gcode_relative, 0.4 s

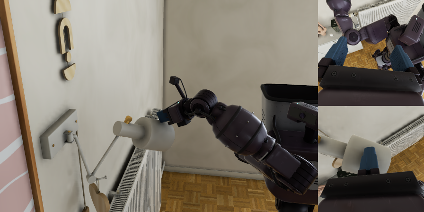R 296 -573 1581, -39 -79 -48, -90 44 2, 0. L 351 50 1723, -30 -82 -50, -88 43 -18, 94. Camera 1256 -440 2018, -91 -14 -38, -15 99 1

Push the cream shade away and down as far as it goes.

T1 G91 G1 X3.9 Y-4.3 Z-7.4 A0.0 B0.0 C0.0 S0.4
